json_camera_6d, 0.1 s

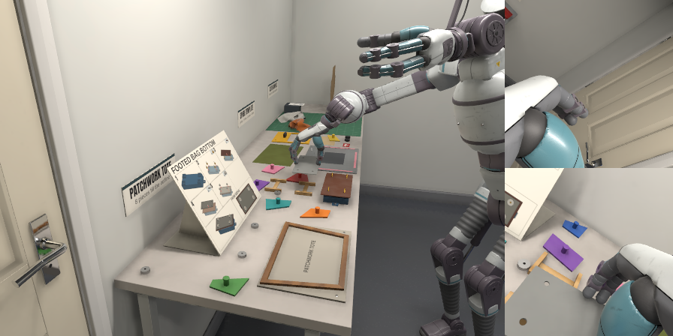R 230 -33 1534, 0 93 36, -95 -11 28, 72, tips 20 11 153, 33 102 155, 9 106 155. L 223 -227 709, -97 1 25, 21 -53 82, 119, tips 21 14 152, 30 -130 154, 6 -130 154. Base. Camera 636, -1 -93 -36
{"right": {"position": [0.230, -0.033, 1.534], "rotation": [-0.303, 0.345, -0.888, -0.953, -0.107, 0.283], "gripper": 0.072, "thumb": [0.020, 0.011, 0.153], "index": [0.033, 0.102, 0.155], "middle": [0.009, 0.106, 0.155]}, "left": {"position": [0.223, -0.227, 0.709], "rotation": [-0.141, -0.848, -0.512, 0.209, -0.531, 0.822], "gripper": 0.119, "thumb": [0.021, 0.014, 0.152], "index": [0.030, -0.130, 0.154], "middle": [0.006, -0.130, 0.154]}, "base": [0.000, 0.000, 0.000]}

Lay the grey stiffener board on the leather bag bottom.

{"right": {"position": [0.274, -0.016, 1.496], "rotation": [-0.307, 0.349, -0.886, -0.952, -0.100, 0.290], "gripper": 0.057, "thumb": [0.023, 0.037, 0.150], "index": [0.033, 0.088, 0.154], "middle": [0.008, 0.094, 0.153]}, "left": {"position": [0.223, -0.227, 0.708], "rotation": [-0.141, -0.848, -0.511, 0.209, -0.531, 0.822], "gripper": 0.119, "thumb": [0.021, 0.013, 0.152], "index": [0.030, -0.130, 0.154], "middle": [0.006, -0.130, 0.154]}, "base": [0.000, 0.000, 0.000]}
